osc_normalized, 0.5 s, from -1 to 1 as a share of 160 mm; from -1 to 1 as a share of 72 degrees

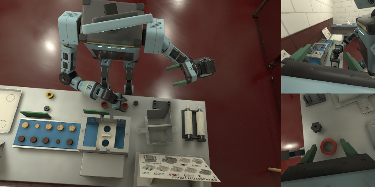R 341 100 38, 0 58 -81, 100 0 0, 78. L 330 348 520, 27 -94 -18, -93 -22 -28, 110. Base. Camera 887 139 1506, -41 4 -91, -6 100 7

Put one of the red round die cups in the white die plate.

[0.000, 0.003, -0.001, 0.000, 0.000, 0.004, 0.23, 0.000, 0.000, 0.000, 0.000, 0.000, 0.000, -1.00, 0.000, 0.000, 0.000]
